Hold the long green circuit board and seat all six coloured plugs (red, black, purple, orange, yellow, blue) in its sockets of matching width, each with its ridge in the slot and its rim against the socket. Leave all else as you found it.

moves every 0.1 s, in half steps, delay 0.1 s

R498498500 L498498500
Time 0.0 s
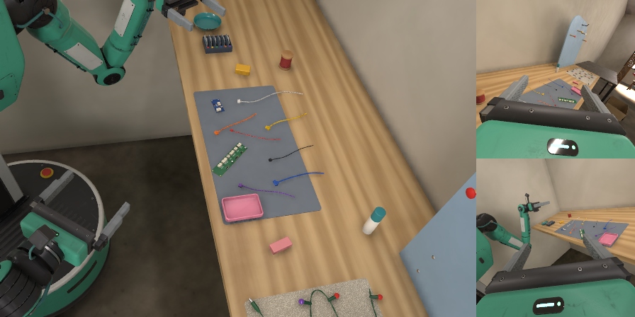C552 R456665358541507591590513458110e355709293 L501656480576507436436489424110e419736519

L498498498
L498494492500502500500
L502490481500504500500
L505488468500506500500
L505486456500508500500
L504482444500512502500
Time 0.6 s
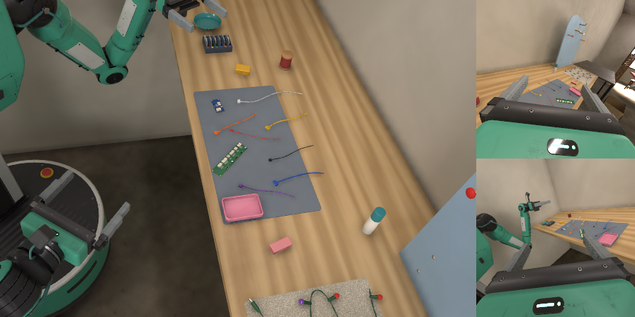C552 R456665358541507591590513458110e355709293 L502655476574507434434489425110e422735520

L506480433502514502500
L503482423503514503500e551468515
L500482416505514503500e553462519
L497484411507516505500e559458516
L494490407508516507500e561452515
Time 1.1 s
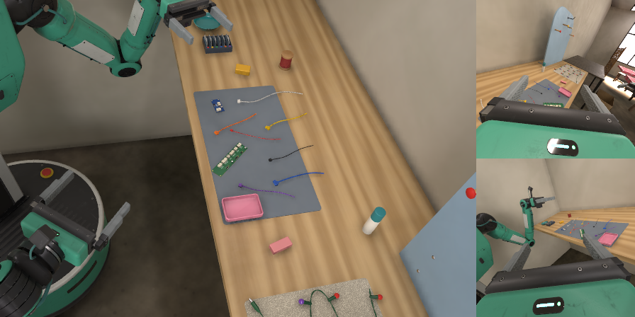C552 R457665358541507591590513458110e355709293 L504650457566511425426489433110e435728523

L490498408510514506500e559448518
L486504409511514506500e558442520
L485514413514512507500e554436521
L485524421516508509500e550432522
L485534432518506508500e546430523
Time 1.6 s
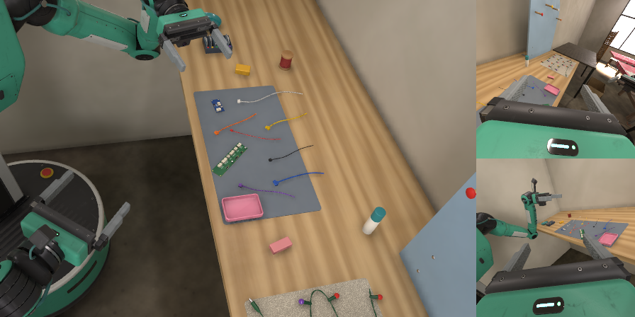C552 R457665358541507591590513458110e355709293 L502652429554525420419491442110e453709529

L487542443518504508500e539428526
L492550457518500508500e533426528
L495556470519498510500e527426529
L498560482519496510500e521426528
L501564496518492508500e512432528
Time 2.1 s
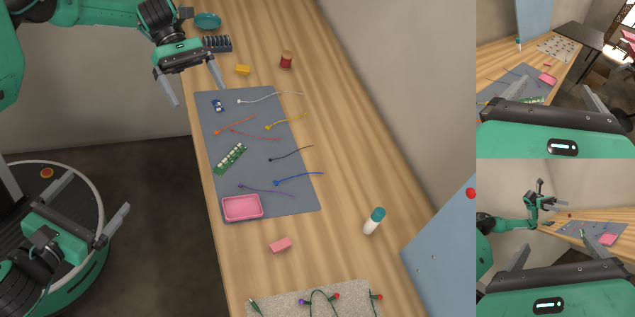C552 R456665358541507591590513458110e355709293 L501665417551543426419494441110e462689537

L506564509516490509500e506436525
L508560519516490509500e502442526
L510556525514490507500e498446521
L508552529514488507500e497454523
L507546531512488508500e496462517
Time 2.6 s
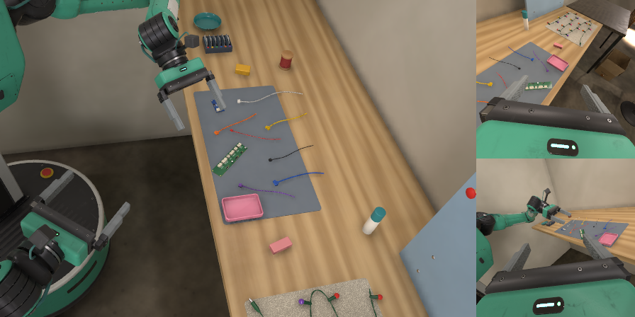C552 R456665358541507591590513458110e355709293 L504682421554557438426498433110e461673544

L507538531510490506500e493468516
L506532529507492505500e492472512
L505526523507492503500e496480509
L504518518504494501500
L501508512502496502500
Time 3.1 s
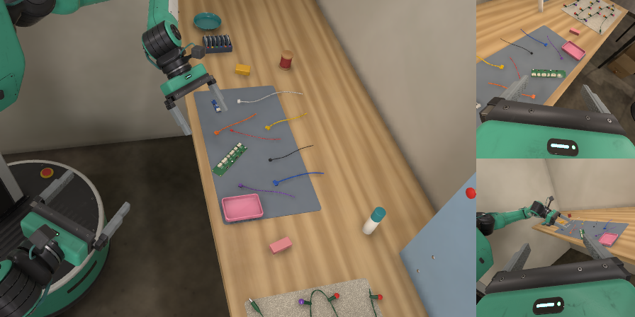C552 R456665358541507591590513458110e355709293 L506692428557563447432500427110e460666548

L497504507
hold
hold
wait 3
L496494499
hold
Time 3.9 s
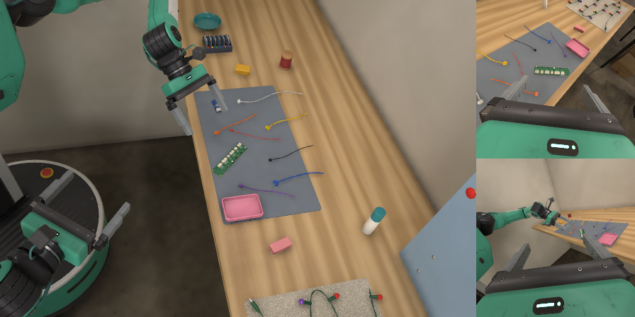C552 R456665358541507591590513458110e355709293 L506693429557564449433500425110e459665549

hold
hold
L503500497500490500460
L507502496500480500460
L513504493502472500464
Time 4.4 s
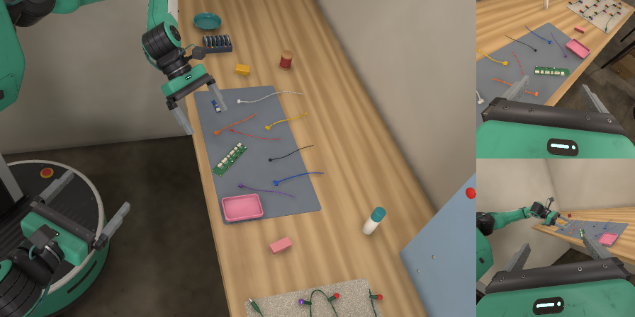C552 R456665358541507591590513458110e355709293 L507693429559564452437500422085e461668546

L515504493502466500500
L514504491500464500500
L515504493500464498500e533546437
L515504493502462498500e535544435
L513504493502462500500
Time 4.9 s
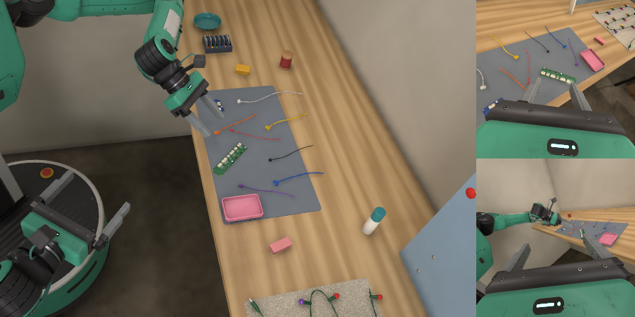C552 R457665358541507591590513458110e355709293 L511694427571564471462499408060e468679534

L513504493502464500500
L513504493502464500500
L511504493500462500500e531508436
L511504493500462500500e534484441
L513504495502464500500e533476446
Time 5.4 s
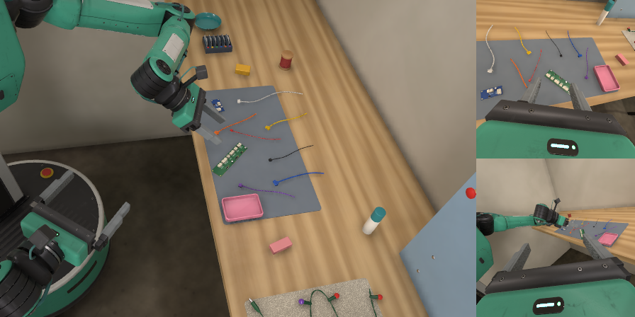C552 R456665358541507591590513458110e355709293 L515696425577564500500500400060e478685513

L511504493502464500500e531476448
L509504494500466500500e530466448
L507504492500466502500e537428455
L507504494500466502500e539392456
L509504494500464500500e534388449
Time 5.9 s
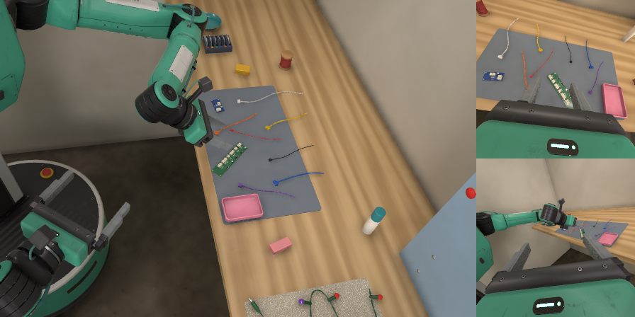C552 R456665358541507591590513458110e355709293 L518698423572564525533500406060e488669500

L507504496500462502500e525402445
L507504494500462502500e518420441
L507504494500464500500e513436440
Re502500500 L507504492502464500500e507446439
L507504492500464502500e503456442
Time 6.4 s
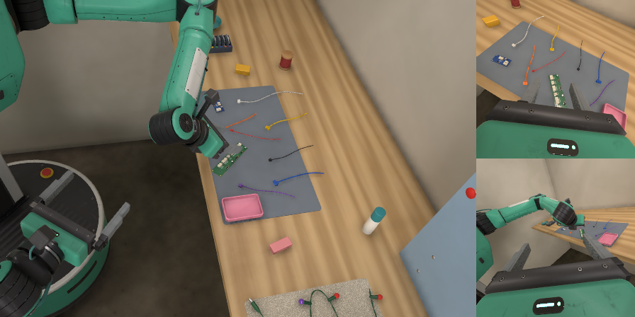C552 R456665358541507591590513458110e355708293 L521699421559564549564500423060e492648484

L505504493500464502500e501464440
L503502493500468500500e500474453
L501500496500476500500e500484461
L500502498500486500500e499490476
L500500498e498486482
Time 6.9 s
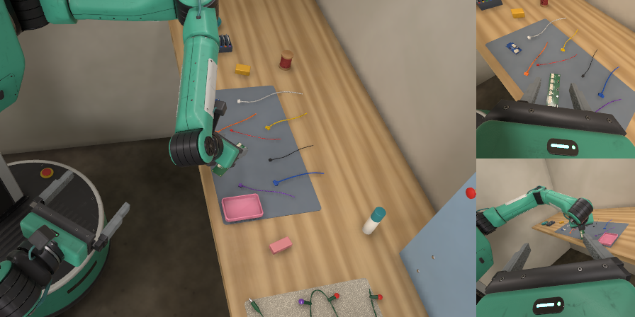C552 R456665358541507591590513458110e354708293 L523701419543564564583500444060e492640473

Le498486490
hold
Le499492494
hold
hold
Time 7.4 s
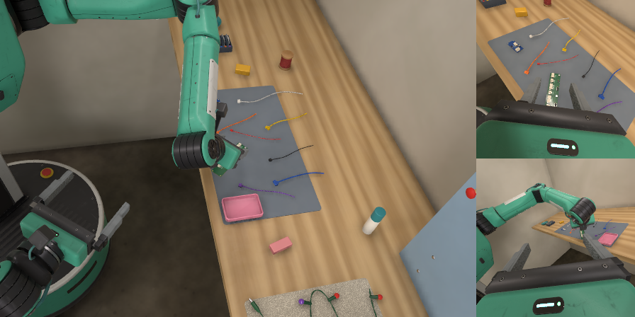C552 R456665358541507591590513458110e354708293 L523701419543564564583500445060e491637472

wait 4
L500500502
hold
L498498502
hold
hold
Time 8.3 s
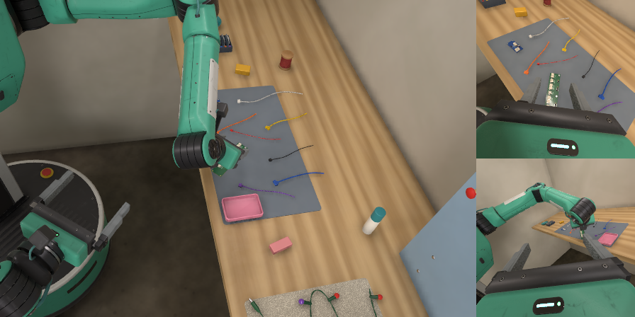C552 R456665358541507591590513458110e355709293 L523701419542564564583500445060e492637472

L498520500500500500487e499500488
L496542501e499500478
L496540501e500506482
L498528500e501514487
L498524500e501512494
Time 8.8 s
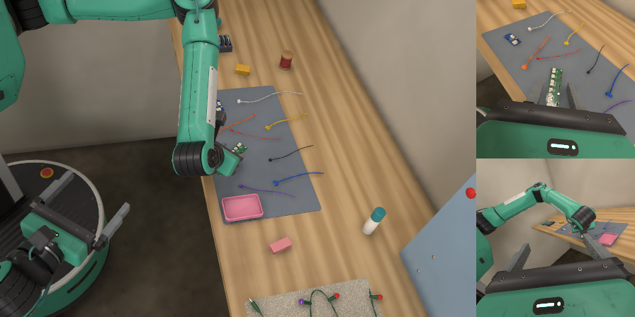C552 R456665358541507591590513458110e354708293 L523709419542564564583500445047e492638470

L498520500
L498510500500502500500
R498498500 L498504500500502500476
hold
hold
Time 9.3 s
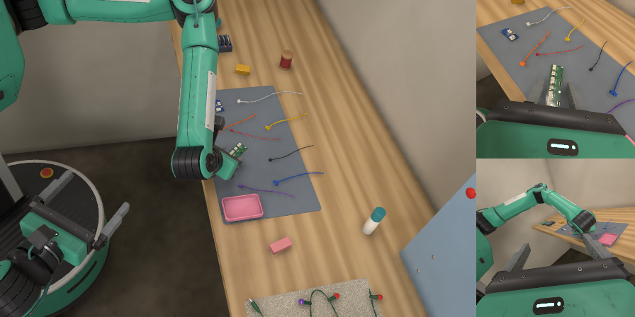C552 R456665358541507591590513458110e354708293 L523711419544563564583499444029e492639469

hold
hold
hold
L493482508499504504500
L490462510499510504500
L493464506500520500500
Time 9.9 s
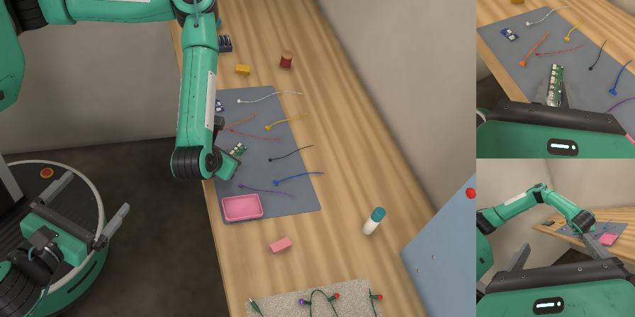C552 R457666358541507591590513458110e354709293 L522709420544565562581500442029e491637472

L498482500500530498500
L502494498500536500500
L502496498500536500500
L502498498498536500500
L501500496498538500500
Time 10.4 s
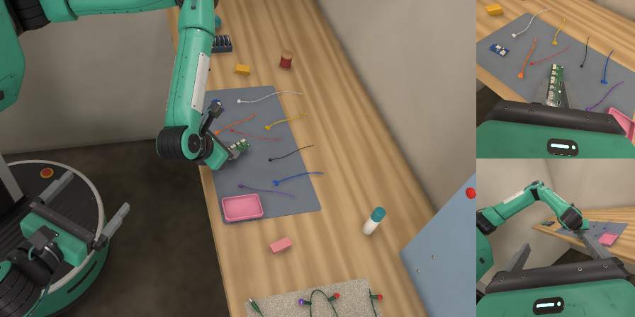C552 R456665358541507591590513458110e354708293 L522706419561564546560500420029e491633480

L499498496500538500500e496488530
L499498496500536500500
L499498494498536500500
L499500496498536500500
L499498496498538500500e491494543
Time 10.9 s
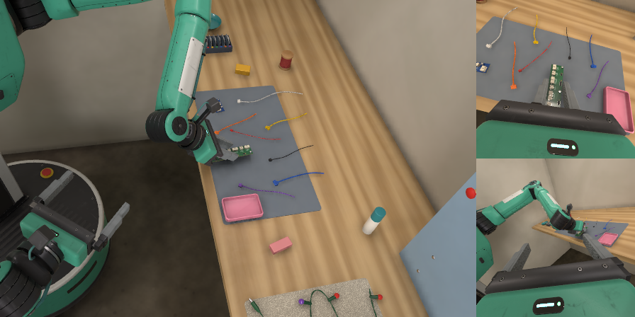C552 R456665358541507591590513458110e354708293 L523706418573565522529500404029e489631490

L497498495498538500500
L497498495498536498500
L497500495500536498500e492514549
L497498495500538500500e490526556
L497498495498538500500
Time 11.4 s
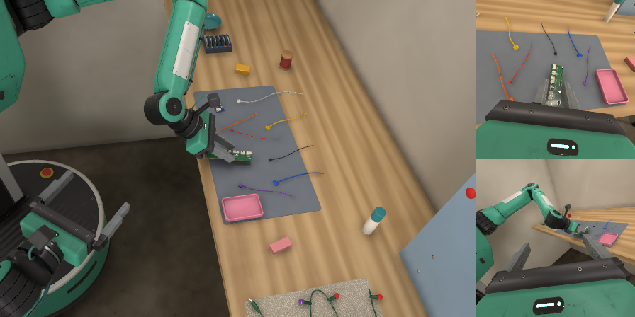C552 R456665358541507591590513458110e354708293 L522706416576564495494500400029e487632504

L495498495498536500500
L494498493498536500500e483526555
L494498493498538500500e481530553
L495498495498538498500e479528554
L493496495498538498500e478524550
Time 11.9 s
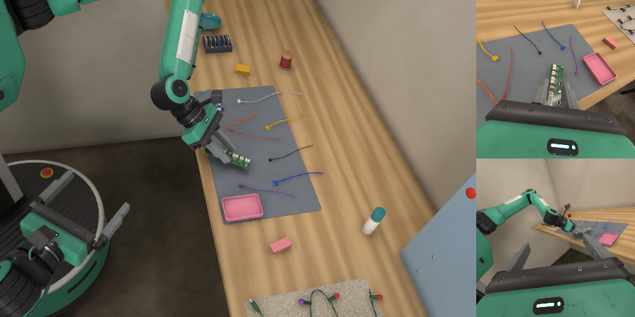C552 R456665358541507591590513458110e354708293 L522706414570565469459500409029e481639520

L493498495498536500500
L493498495498536500500e480510539
L491498496498538500500e479520535
L491496496498538500500
L491496496500536498500
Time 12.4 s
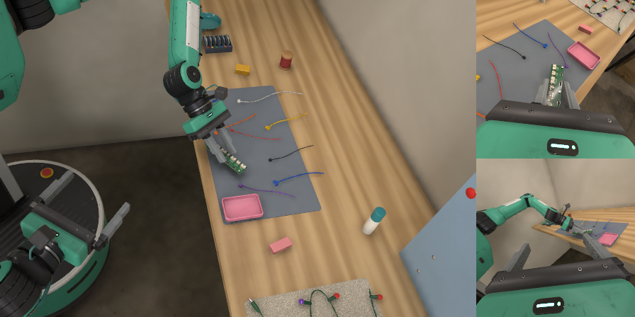C552 R456665358541507591590513458110e355709293 L520707413554565446430500429029e475642531

L491496496500536498500e489498517
L491498498500536500500e491498514
L489500498498536500500e495494505
L491500498498534500500e497496505
L490508502500524498500e498508502
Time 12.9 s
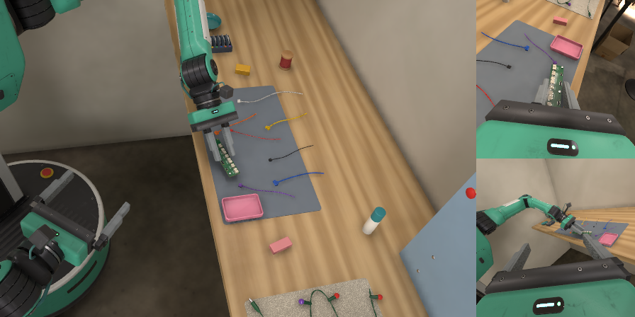C552 R456665358541507591590513458110e354708293 L518707413533564431410500456029e473642535

L487522505500514498500e499516504
L489522505e500516502
L492514502500502500500e502508500
L496506501
L498500500500500500519
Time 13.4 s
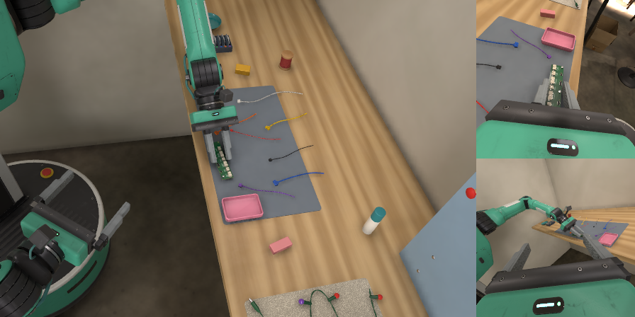C552 R456665358541507591590513458110e354708293 L516712413527564428406500465029e472645535

hold
hold
hold
L498494500
L497476503
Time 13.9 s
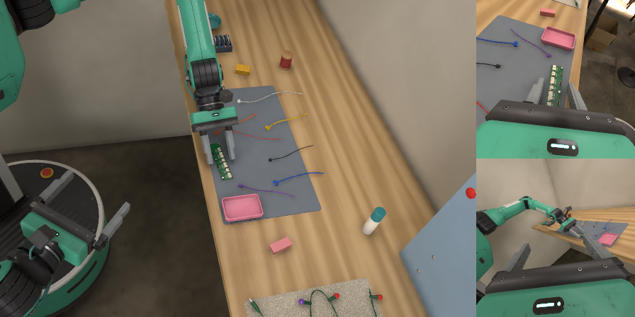C552 R456665358541507591590513458110e354708293 L516712414527564428406500465048e472645536

L497456507502498502474
L506456507504488507500
L515470505507478513500
L521488503510474516500
L523498503510472516500
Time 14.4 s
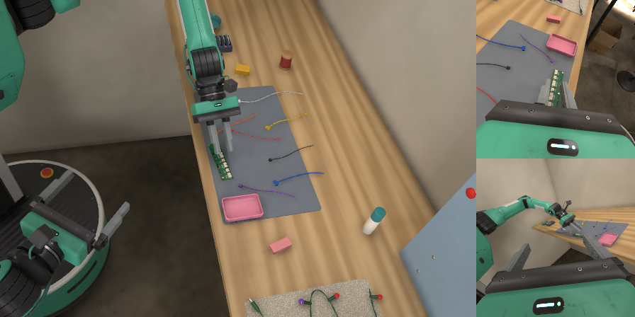C552 R456665358541507591590513458110e354708293 L519703415530569434411495455022e472642536

L523504503510470518500
L523504503510470518500e521484467
L523504503508470517500e519482467
L521504503508470517500
L521502503510470518500
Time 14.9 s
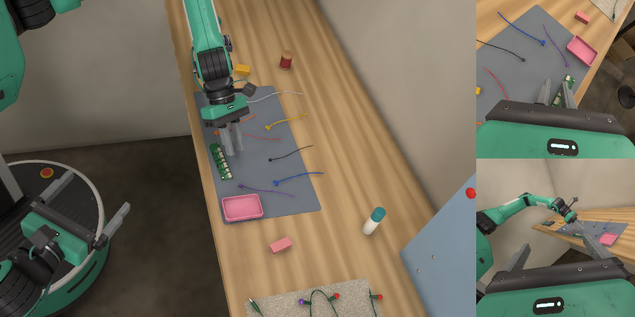C552 R456665358541507591590513458110e355709293 L526705416534579449429485431022e476638528

L521502503510470518500
L523504503510470518500
L521504503510470518500
L521502503510470516500
L521502503510470516500
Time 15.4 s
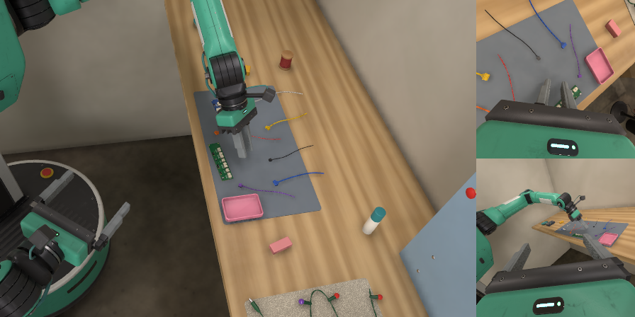C552 R456665358541507591590513458110e355709293 L532706417531588465455482412022e481635519

L519504502510470518500
L519504502510470518500e517486455
L519502504510470516500e516486453
L521500503510470516500
L519502502508470519500
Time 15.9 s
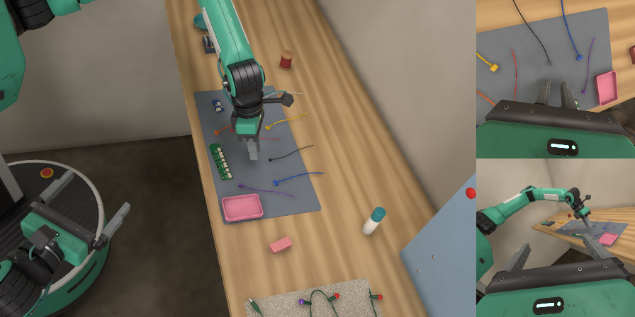C552 R456665358541507591590513458110e354708293 L538707418523595482486485402022e485632508

L519502502508470519500
L521502503510470516500
L519502504510472516500
L517502502510472518500
L517500502510472516500
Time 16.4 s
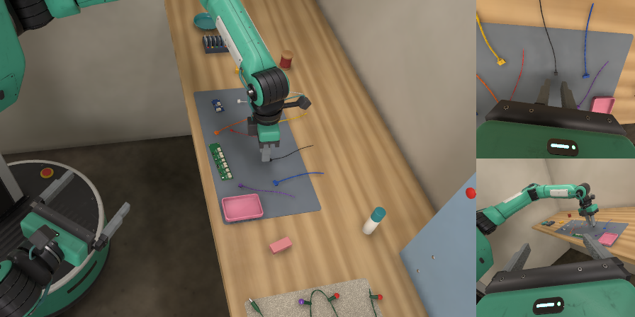C552 R456665358541507591590513458110e354708293 L544709419509599494516493402022e489633496

L515498501507476513500
L508500500505482511500
L504498501503490505500
hold
hold
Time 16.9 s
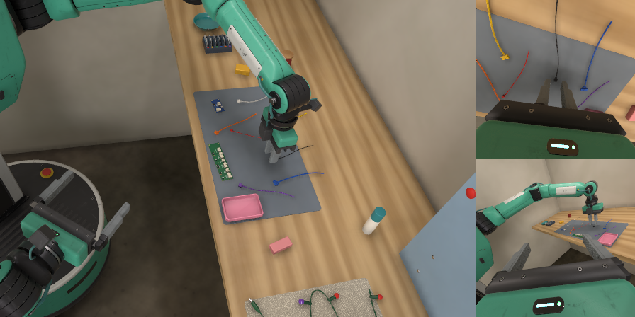C552 R456665358541507591590513458110e354708293 L547709419500600500533500406022e490634490

hold
L500498500
hold
L498498500
hold
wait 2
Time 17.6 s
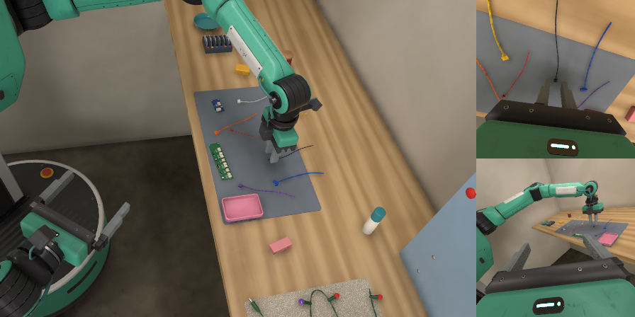C552 R456665358541507591590513458110e354708293 L548709419500600500533500405022e490634490

R500500500500502498500
R506502501497504497500
R510504500493504495500
R516506498490506494500
R522510499490510492500
R528512498487512488500
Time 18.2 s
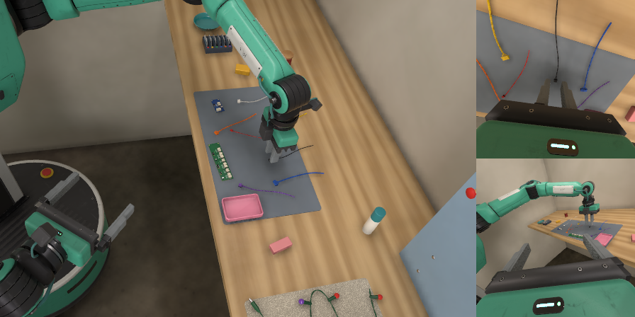C552 R460667358545510589588507454110e356708293 L548709419500600500533500405022e490634490

R532512497482512485500
R536512496480514484500e518500506
R540512495478516482500
R543512492477518480500
R547510490472518477500
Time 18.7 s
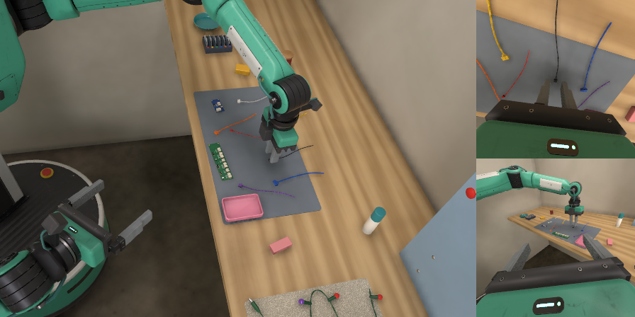C552 R469670357557516581582488444110e359707294 L548709419500600500533500405022e490634490

R548508487470520474500
R550504487467520470500
R552500486464520469500
R552494486460520466500
R550486487457518464500
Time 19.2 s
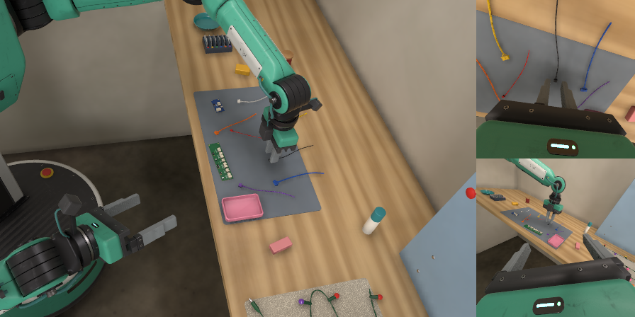C552 R485672353577520561561447441110e365705295 L548709419500600500533500405022e490634490

R548480487454518461500
R545474490452518457500
R542466495449516456500e526488508
R537458502447516454500e528484506
R533452509444514453500e528486508
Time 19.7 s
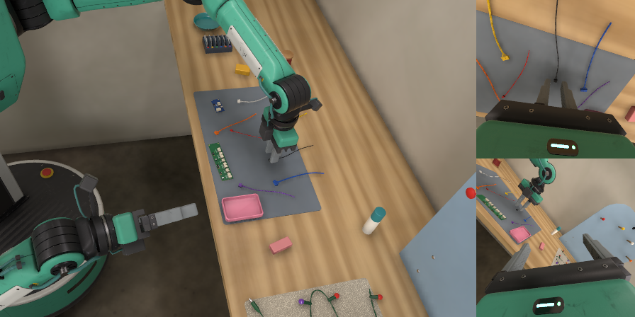C552 R498667351590511542527411464110e371703297 L548709419500600500533500405022e490634490

R527446519442512451500e528486508
R519444529437510448500e529484510
R511442539435508447500e529486510
R505442550435506447500e529484510
R497446560433504445500e529482510
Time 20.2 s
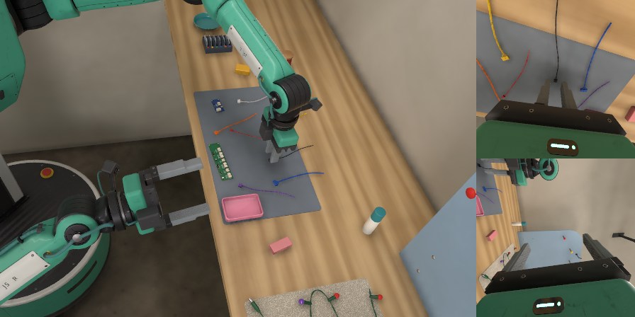C552 R505651359593483533474407525110e380698300 L548709419500600500533500405022e490634490

R489452572430502444500e529482510
R483460582428502444500e529482512
R479470589427500447500
R472480596426498445500
R469496599426496445500
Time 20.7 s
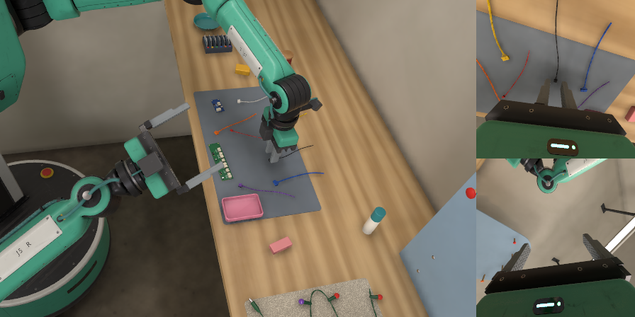C552 R502641381579465551439468572110e388693303 L548709419500600500533500405022e490634490

R469510599425496447500
R468522597425494447500e527476512
R469536591425494447500e526482515
R472552586423494449500e524482515
R474560577424492451500e524480515
